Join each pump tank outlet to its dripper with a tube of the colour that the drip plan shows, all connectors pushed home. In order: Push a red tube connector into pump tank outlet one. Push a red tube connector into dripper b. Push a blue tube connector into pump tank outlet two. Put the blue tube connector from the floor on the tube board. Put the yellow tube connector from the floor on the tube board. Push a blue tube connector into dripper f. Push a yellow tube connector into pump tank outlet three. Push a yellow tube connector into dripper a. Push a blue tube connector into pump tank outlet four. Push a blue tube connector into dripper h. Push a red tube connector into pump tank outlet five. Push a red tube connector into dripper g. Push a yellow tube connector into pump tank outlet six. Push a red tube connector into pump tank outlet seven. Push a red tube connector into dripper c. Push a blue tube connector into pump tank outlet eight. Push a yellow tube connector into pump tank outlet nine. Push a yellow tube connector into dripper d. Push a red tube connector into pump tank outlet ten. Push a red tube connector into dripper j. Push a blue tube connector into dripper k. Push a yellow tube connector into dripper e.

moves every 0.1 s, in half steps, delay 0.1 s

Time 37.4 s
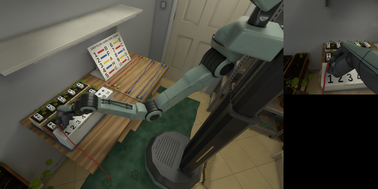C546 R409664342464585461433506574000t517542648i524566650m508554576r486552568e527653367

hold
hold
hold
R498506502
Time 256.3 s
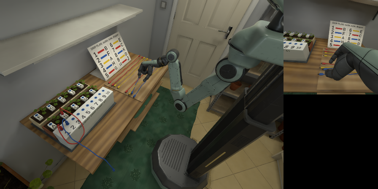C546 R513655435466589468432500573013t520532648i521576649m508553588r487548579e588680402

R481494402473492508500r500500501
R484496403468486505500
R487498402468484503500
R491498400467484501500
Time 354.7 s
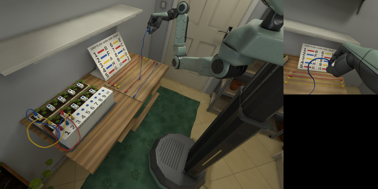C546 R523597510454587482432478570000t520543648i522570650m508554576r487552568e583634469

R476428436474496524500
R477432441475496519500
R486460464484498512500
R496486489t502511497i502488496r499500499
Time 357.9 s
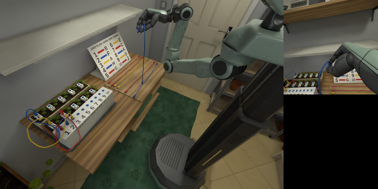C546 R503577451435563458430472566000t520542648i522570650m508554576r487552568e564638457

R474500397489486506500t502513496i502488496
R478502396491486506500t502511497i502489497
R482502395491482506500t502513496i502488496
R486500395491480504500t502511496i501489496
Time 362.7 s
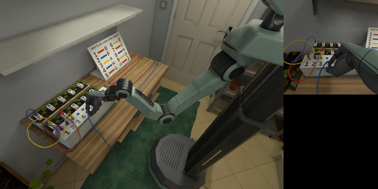C546 R444652359463586466433500574001t520542649i521570650m508554577r487551569e548665371

hold
hold
hold
hold
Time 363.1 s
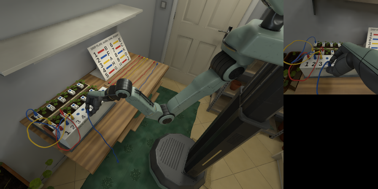C546 R444652359463586466433500574001t520542649i521570650m508554577r487551569e548665371

hold
hold
hold
hold
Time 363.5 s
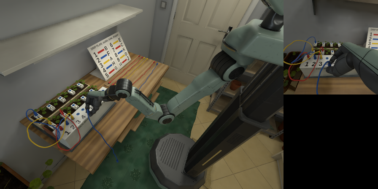C546 R444652359463586466433500574001t520542649i521570650m508554577r487551569e548665371

hold
hold
R496500501
R474502512498500498500
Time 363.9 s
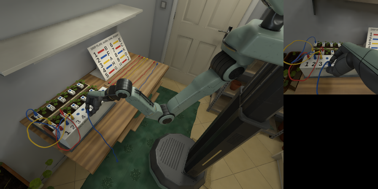C546 R444652359463586466433500574001t520542649i521570650m508554577r487551569e548665371

R448504523496500499500
R436504526496500501500t501507498i501493498m500500501
R436506528496500501500t501508497i501492497
R440508525496500501500t502510497i502491497m500500499r500501499
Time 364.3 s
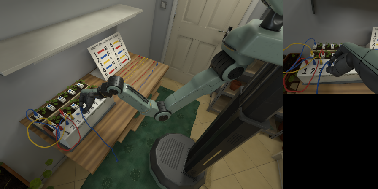C546 R431653364464586464433503574001t520542649i521570650m508554577r487551569e541660374

R447514521496502501500t502511497i502489497
R466526513t502512496i502488496
R483534508t502514496i502487496
R495528503
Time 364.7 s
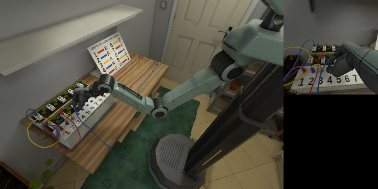C546 R423659368464585463433504574000t520543648i522570650m508554576r487552568e538658376

R500514500t502509497i501491497
R502506500t501505498i500494498
hold
Ri500495498m500500501r500499501
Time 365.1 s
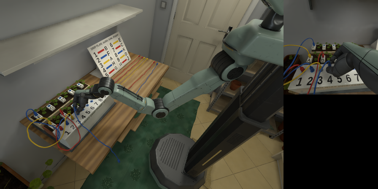C546 R423661368463585463433504574001t520542648i522570650m508554576r487552568e539659377

hold
R500500500
hold
hold
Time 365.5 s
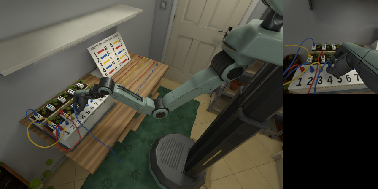C546 R423661368463585463433504574001t520542648i521570650m508554577r487551569e539659377

R502500500
hold
hold
hold
R498508500
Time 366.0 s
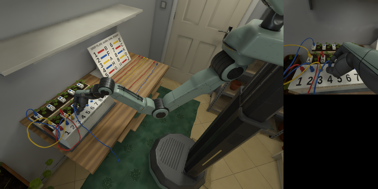C546 R423661368463585463433504574001t520542648i521570650m508554577r487551569e540659376

R498514500
R498510500
hold
hold
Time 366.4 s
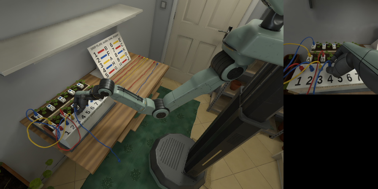C546 R422663368463585463433504574001t520542648i521570650m508554577r487551569e540660377

hold
R500502500t501508498i501493498
R500504500i501492498
R502506500m500500499r499501499
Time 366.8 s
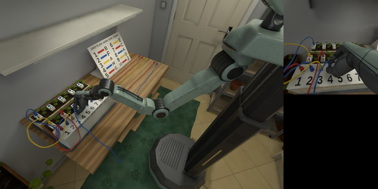C546 R422663368463585463433504574001t520542648i521570650m508554577r487551569e540660377

R502506500t501508498
R500508500t501509497i501491497
R500508500500500498500t502511497i502489497
Rt502513496i502488496
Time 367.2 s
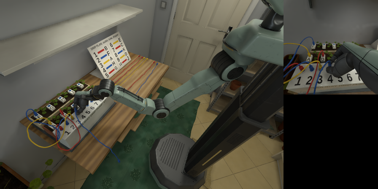C546 R422664368463585463433503574000t520542648i521570650m508554576r486552568e541660377

R500506498t501515495i502486495
Rt501517494i502484494
Rt502518494i503483494
Rt503523492i504478492
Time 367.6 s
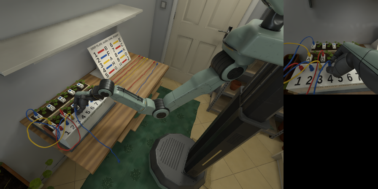C546 R422664368463585463433504574000t520543648i522570650m508554576r486552568e540660377

R500510500t505536484i507466483m500500501r501499501
R500514500t506542479i508459477
R502520500502500498500i508458476m500501500r501500500
R502526498t506542478r500501499
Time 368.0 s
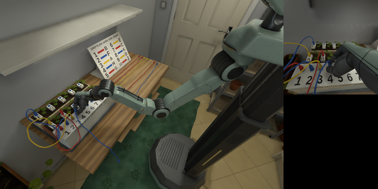C546 R422665368463585463433504574000t520544648i522569650m508554577r487551568e541660377

R502538498501500494500m500500499
R504550499500500492500
R502546498
R502540498
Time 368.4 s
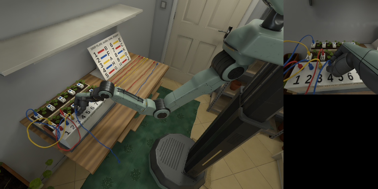C546 R423666368463585463433503574000t521545648i523570650m508554576r487552568e541661377

R500524498499500496500
R498508498500500498500
R498504498
hold
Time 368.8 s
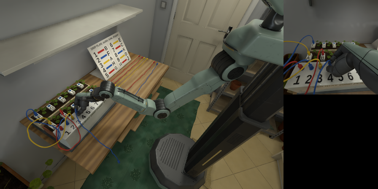C546 R423666367463585463433503574000t520545648i522569650m508554576r487552567e541661377

R498506500
R498506500500500500500
hold
hold
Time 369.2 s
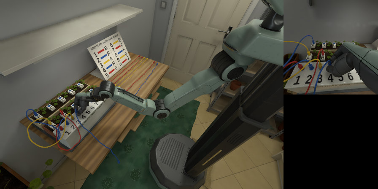C546 R423666367463585463433503574000t520545648i522569650m508554576r487552567e542661377

R498500500t506539480i508460478
R498494500t505535484i507465482
R498494500t504530487i506469485
Rt504528488i505471487
hold
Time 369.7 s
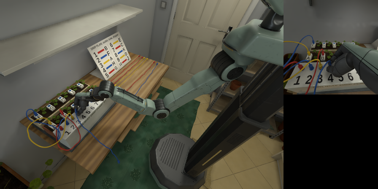C546 R423666367463585463433504574000t519544648i522569650m508554576r487552567e541661377

Rt504527489i505473488
hold
Rt504525490i504474489
Rt503513496i503486496
